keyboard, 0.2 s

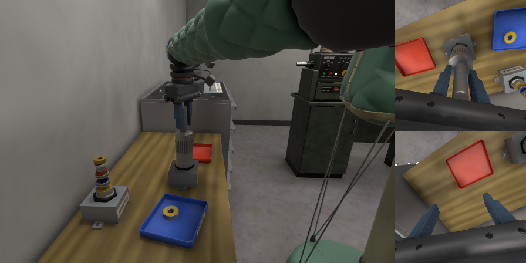R -23 185 915, 0 100 0, -34 0 -94, 84. L -41 214 670, 0 100 0, -58 0 -82, 32. Camera 414, 0 34 94, 100 -1 0

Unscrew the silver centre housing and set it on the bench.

L> e4 x32
